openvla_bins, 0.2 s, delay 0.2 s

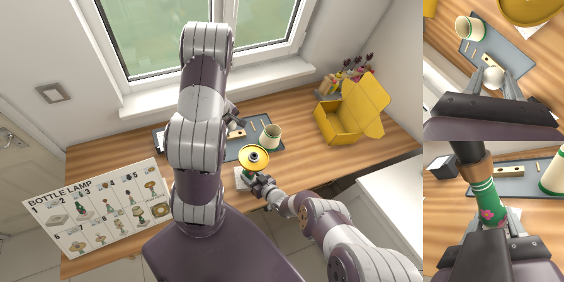R 165 146 907, -44 -38 82, 87 -41 28, 54. L 81 -63 838, 33 30 89, -72 70 3, 43. Base. Head 50 56. Camera 905, 0 -56 -83

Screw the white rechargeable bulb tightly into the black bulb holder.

128 128 128 128 128 128 116 138 136 110 91 99 81 103 128 128 128 128 128
